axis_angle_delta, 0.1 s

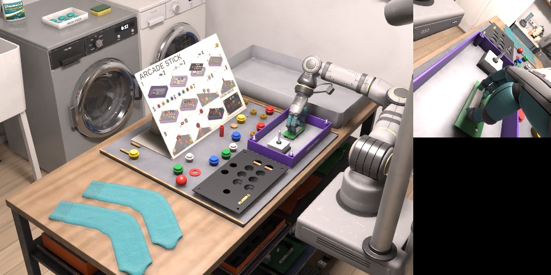R 379 -173 44, -8 -1 -100, 8 100 -2, 31, tips 13 18 104, 18 64 105, 4 58 105. Base. Camera -302 1236 1023, 50 -66 -55, -79 -61 1

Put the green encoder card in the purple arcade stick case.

position: 0.0 -0.1 -0.1; gripper: 1.6; thumb: 0.3 2.0 -0.5; index: -0.2 -1.9 -0.4; middle: 0.0 0.0 0.0
base: 0.0 0.0 0.0
